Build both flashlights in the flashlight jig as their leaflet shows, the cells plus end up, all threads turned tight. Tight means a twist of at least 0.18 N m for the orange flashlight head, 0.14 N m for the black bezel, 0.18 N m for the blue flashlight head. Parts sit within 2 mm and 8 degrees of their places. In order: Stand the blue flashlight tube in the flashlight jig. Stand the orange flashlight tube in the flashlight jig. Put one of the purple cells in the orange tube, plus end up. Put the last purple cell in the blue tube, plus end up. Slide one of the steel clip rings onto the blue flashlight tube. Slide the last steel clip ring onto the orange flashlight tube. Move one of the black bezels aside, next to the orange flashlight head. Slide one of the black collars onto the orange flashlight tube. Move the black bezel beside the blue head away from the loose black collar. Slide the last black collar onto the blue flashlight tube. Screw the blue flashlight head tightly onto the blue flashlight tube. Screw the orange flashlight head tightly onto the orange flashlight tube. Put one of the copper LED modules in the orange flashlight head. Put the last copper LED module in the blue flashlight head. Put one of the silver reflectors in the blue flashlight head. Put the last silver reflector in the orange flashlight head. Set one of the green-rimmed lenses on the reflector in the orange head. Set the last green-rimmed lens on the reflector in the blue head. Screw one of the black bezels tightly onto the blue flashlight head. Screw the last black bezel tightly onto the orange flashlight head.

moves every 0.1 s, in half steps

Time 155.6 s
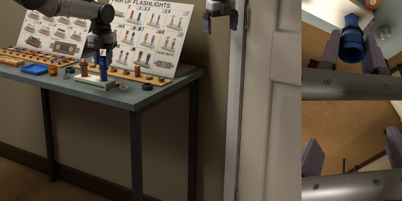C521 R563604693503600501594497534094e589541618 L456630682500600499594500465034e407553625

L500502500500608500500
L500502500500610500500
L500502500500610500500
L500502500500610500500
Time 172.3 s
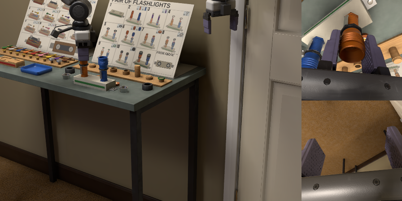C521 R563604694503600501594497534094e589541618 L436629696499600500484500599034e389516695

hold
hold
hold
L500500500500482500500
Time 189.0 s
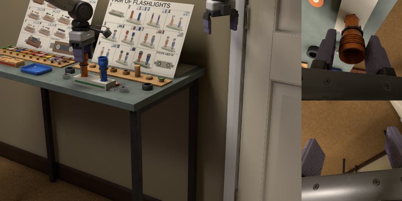C521 R563604694503600501594497534094e589541618 L436630696501600499466499406045e383534658

L500500500500396500500
L502500499500396500500
L503500501501394502500
L500500500501394502500
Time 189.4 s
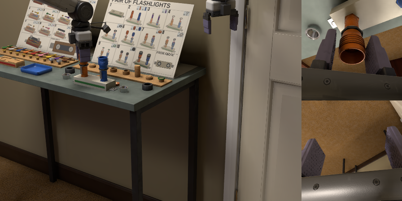C521 R563604694503600501594497534094e589541618 L436630696501600500543499410045e386539649

L500502500500396500500
L500502500500396500500e517518467
L500500500501394502500
L500498500501394502500
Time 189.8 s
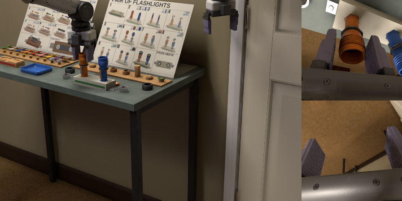C521 R563604694503600501594497534094e589541618 L436630696500600500595500467045e390543642

L502500499502394499500
L500502500502396499500
L498502501500396500500
L500500500498398501500
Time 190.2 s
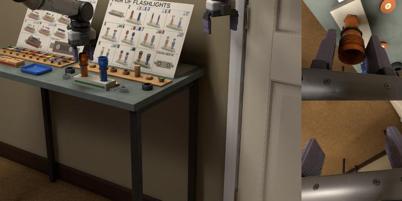C521 R563604694503600501594497534094e589541618 L436630696500600500590500544045e398549633

L500500500501430502500e525514480
L500500500501472502500
hold
hold
L502500499500500500460
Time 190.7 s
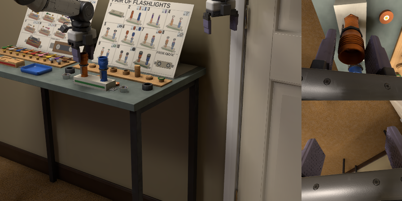C521 R563604694503600501594497534094e589541618 L436630696499600500578500563045e401551630

L500500500500500500460
L500500500500500500460
hold
L500500500500500500460
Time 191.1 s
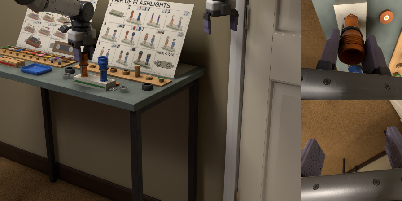C521 R563604694503600501594497534094e589541618 L436630696499600500578500563036e401551630

L500500500500502500490
L500500500500504500490
L502500499500534500490
L502500499500576500500
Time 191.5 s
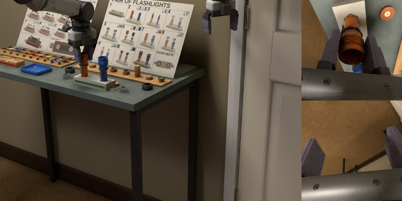C521 R563604694503600501594497534094e589541618 L436630696499600501588501547035e400550631

L500500500499598498500
L500500500499602498500
L502500499500602500500
L502500499500602500500
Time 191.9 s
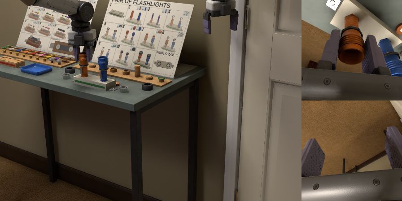C521 R563604694503600501594497534094e589541618 L436630696500600501596500473035e393545638

L500500500500602500500
L500500500500602500500e473476542
L500500500500602500500
L500500500500602500500
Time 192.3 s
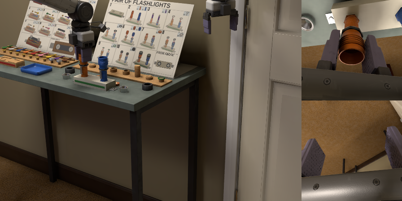C521 R563604694503600501594497534094e589541618 L436630696501600500550500413035e387540647

L500500500500602500500
L500500500500602500500
L500500500500602500500
L500500500500604500500
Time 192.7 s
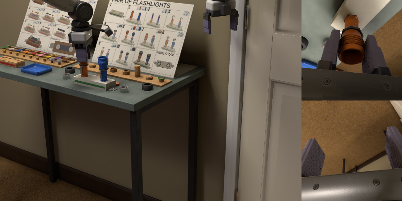C521 R563604694503600501594497534094e589541618 L436630696501600499475500403035e384536655

L500500500500604500500
L500500500500602500500
L501500502500602500500
L501500502500602500500e497476549
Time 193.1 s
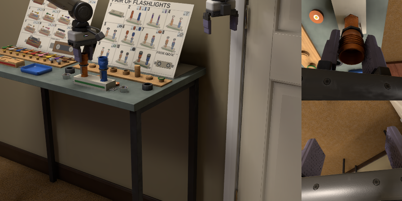C521 R563604694503600501594497534094e589541618 L436630696500600499414500448035e383532663

L501500502500584500500
L501500502500560500500
L500500500500548500500
L500500500500546500500
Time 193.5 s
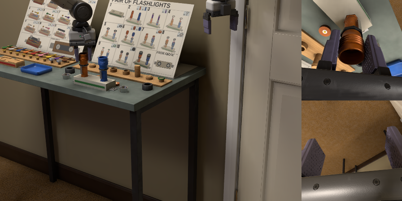C521 R563604694503600501594497534094e589541618 L436630696500600499400500492035e382528671

L500500500500546500500
L501500502500546500500
L501500502500546500500
L501500502500546500500
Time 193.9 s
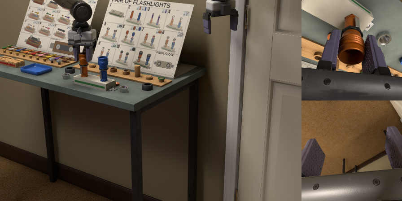C521 R563604694503600501594497534094e589541618 L436630696500600499403500526035e383526675

L501500502500548500500
L500500500500548500500
L500500500500536500500
L500500500500524500500
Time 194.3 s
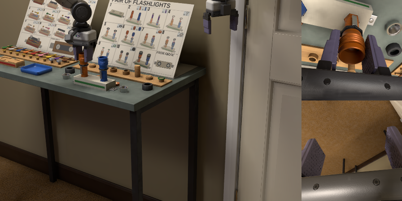C521 R563604694503600501594497534094e589541618 L436630696499600499415500553035e384524680

L500500500500516500500
L499500498500514500500
L500500500500516500500
L500500500500518500500
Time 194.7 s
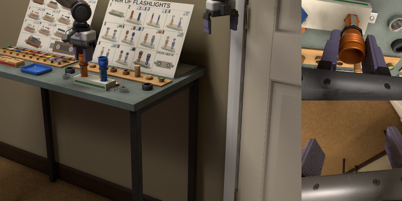C521 R563604694503600501594497534094e589541618 L436630696499600499422500562035e384523682

L500500500500528500500
L500500500500538500500
L500500500500536500500
L500500500500526500500
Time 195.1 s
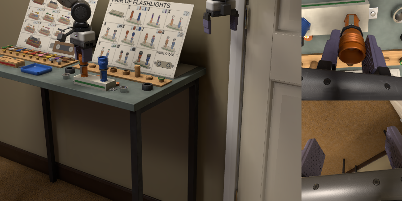C521 R563604694503600501594497534094e589541618 L436630696499600499438500578035e385521686

L500500500500520500500
L500500500500518500500
L500500500500518500500
L498500501500518500500
